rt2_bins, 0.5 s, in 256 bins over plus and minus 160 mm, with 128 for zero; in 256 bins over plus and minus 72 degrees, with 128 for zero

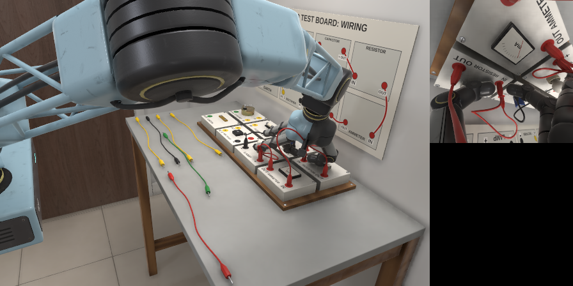R 821 -73 60, 25 36 -90, -58 80 16, 19, tips 0 -23 159, 30 124 158, 0 19 160, -30 119 162. Camera 241 -652 503, 42 79 -46, 89 -47 0

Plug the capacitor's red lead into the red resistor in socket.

0 107 114 202 128 128 131 226 128 131 127 128 125 131 128 128 128 128 128 128
